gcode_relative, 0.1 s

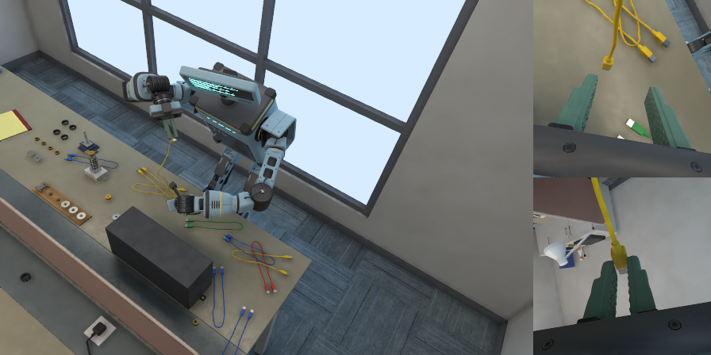R 537 54 558, 44 74 -50, -86 51 -1, 13. L 525 40 147, -35 -60 -72, -87 50 0, 50. Base. Camera 1343 876 1568, -62 -31 -72, -56 82 12

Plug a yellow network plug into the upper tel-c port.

T1 G91 G1 X0.0 Y0.0 Z0.0 A0.0 B0.0 C0.0 S0.0
